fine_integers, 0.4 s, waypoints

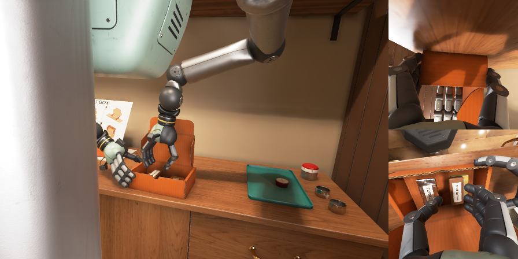R 422 -20 84, 3 17 -99, 18 97 17, 43, tips 0 -31 145, 23 30 147, 0 29 147, -23 30 147. L 440 61 38, -13 -82 -57, 99 -16 0, 122, tips 0 75 145, 23 -65 147, 0 -65 147, -23 -65 147. Base. Camera -232 -190 354, 98 7 -21, 9 -99 6
42166,-1955,8390,2802,30996,2686,4256,0,-3107,14543,2303,3003,14705,0,2919,14679,-2303,3009,14707,43972,6107,3753,17820,15237,-9395,12233,0,7492,14470,2303,-6524,14685,0,-6511,14660,-2303,-6536,14672,0,0,0

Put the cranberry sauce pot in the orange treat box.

37724,-5381,10949,2817,31154,1194,4278,0,-3177,14541,2303,3014,14699,0,2857,14671,-2303,3020,14700,43956,6111,3676,17843,15231,-9357,10671,0,4893,15169,2303,-4523,14985,0,-5002,14972,-2303,-5622,14872,8,-9,-1
